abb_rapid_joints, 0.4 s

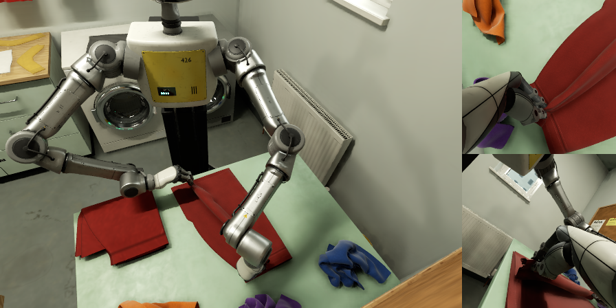R joints 51 52 -107 117 28 25 9, 342 9 868, -13 70 -70, -13 69 71, 0, tips 17 40 135, 26 54 136, 6 54 137, -11 52 132. L joints 65 32 -72 63 74 -81 -20, 703 235 853, -29 60 -74, -33 67 67, 1, tips 16 -39 135, 26 -54 136, 9 -56 136, -11 -52 132. Torso joints 780. Base. Camera 980 61 1748, -65 12 -75, 14 99 5
T_ROB_R: MoveAbsJ [50.7,51.6,-107.1,117.2,28.0,25.2,9.4], vmax, fine, tool0;
T_ROB_R: g_MoveTo 0.0;
T_ROB_R: Set_thumb [16.7,39.5,134.8];
T_ROB_R: Set_index [25.7,53.9,135.7];
T_ROB_R: Set_middle [5.7,53.9,136.8];
T_ROB_R: Set_ring [-11.1,52.3,132.0];
T_ROB_L: MoveAbsJ [65.4,31.8,-71.8,63.4,73.9,-81.3,-20.1], vmax, fine, tool0;
T_ROB_L: g_MoveTo 0.6;
T_ROB_L: Set_thumb [16.5,-38.6,135.0];
T_ROB_L: Set_index [25.6,-54.4,135.8];
T_ROB_L: Set_middle [8.6,-56.4,135.6];
T_ROB_L: Set_ring [-11.0,-51.7,131.7];
Set_torso [780.5];
Set_base [0.0,0.0,0.0];

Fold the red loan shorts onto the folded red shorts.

T_ROB_R: MoveAbsJ [50.5,51.7,-107.3,116.6,27.7,26.3,9.2], vmax, fine, tool0;
T_ROB_R: g_MoveTo 0.4;
T_ROB_R: Set_thumb [22.4,83.8,110.6];
T_ROB_R: Set_index [17.7,27.8,121.7];
T_ROB_R: Set_middle [5.3,38.5,127.8];
T_ROB_R: Set_ring [-11.1,51.7,131.7];
T_ROB_L: MoveAbsJ [65.7,30.7,-72.2,62.0,73.8,-81.7,-20.3], vmax, fine, tool0;
T_ROB_L: g_MoveTo 0.0;
T_ROB_L: Set_thumb [23.3,-84.0,110.2];
T_ROB_L: Set_index [18.1,-28.4,121.8];
T_ROB_L: Set_middle [5.6,-42.2,127.9];
T_ROB_L: Set_ring [-11.0,-51.8,131.7];
